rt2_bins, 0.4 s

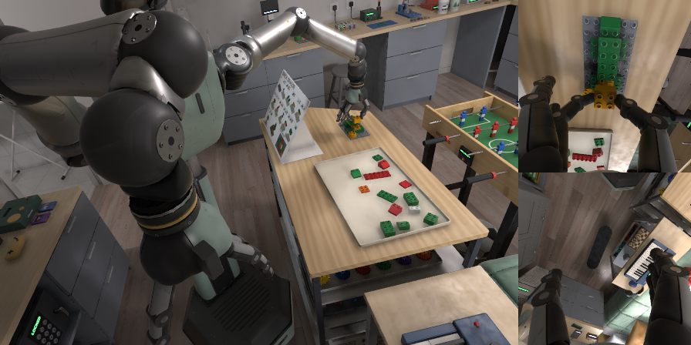R 631 -262 1284, 0 0 -100, 0 100 0, 126, tips 0 -75 145, 23 74 147, 0 74 147, -23 74 147. L 151 801 886, 1 -1 -100, 57 82 0, 25, tips 0 22 144, 23 -78 145, 0 -20 146, -23 -78 145. Base. Camera 870 -324 1631, -65 47 -60, 68 71 -17

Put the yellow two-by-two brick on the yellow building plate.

0 128 128 128 128 128 128 0 128 128 128 128 128 128 128 128 128 128 128 128 128 128 127 129 129 130 234 128 128 128 128 128 128 128 128 128 128 128 128 128 128 128
